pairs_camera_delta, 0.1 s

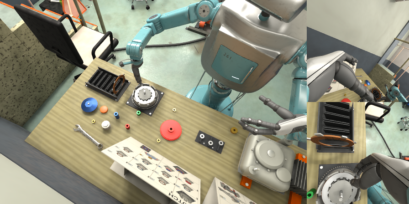R -82 -123 1044, 25 87 43, -22 -38 90, 20, tips 15 29 125, 24 64 126, 6 65 125. L 317 24 559, -70 -48 53, 70 -60 37, 96, tips 15 12 123, 21 -106 124, 4 -106 125. Base. Camera 977, -1 -44 -90

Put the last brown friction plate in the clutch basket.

R: position x=-10 y=-7 z=-10 rotation rx=+1.9 ry=-5.1 rz=-1.3 grip=-7 thumb thumb_x=+0 thumb_y=+3 thumb_z=+0 index index_x=+0 index_y=-3 index_z=+0 middle middle_x=+0 middle_y=-3 middle_z=+0 | L: position x=+0 y=+0 z=+0 | base forward=+0 left=+0 turn_left=+0.0
